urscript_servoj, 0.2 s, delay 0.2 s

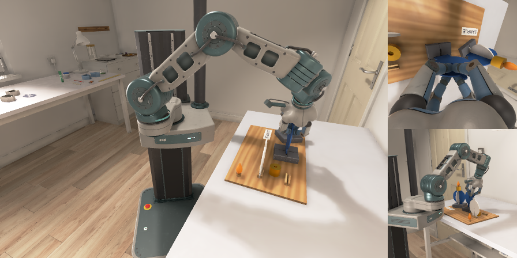R joints 12 -78 43 79 -47 44 -2, 232 464 143, -46 26 -85, -18 91 38, 5, tips 0 -11 157, 11 0 156, 0 13 157, -13 0 157. Torso joints 575. Base. Camera 846 27 503, -88 10 -47, 12 99 -1
servoj([0.2032, -1.3580, 0.7477, 1.3826, -0.8199, 0.7660, -0.0416])
rq_move(248)
set_thumb([0.000, -0.011, 0.157])
set_index([0.011, 0.000, 0.156])
set_middle([0.000, 0.013, 0.157])
set_ring([-0.013, 0.000, 0.157])
set_torso([0.575])
set_base([0.000, 0.000, 0.0000])

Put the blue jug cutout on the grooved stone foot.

servoj([0.2078, -1.3630, 0.7653, 1.3862, -0.8042, 0.7503, -0.0623])
rq_move(255)
set_thumb([0.000, 0.007, 0.147])
set_index([-0.013, -0.001, 0.141])
set_middle([-0.001, -0.012, 0.141])
set_ring([0.012, -0.001, 0.141])
set_base([0.000, 0.000, -0.0005])
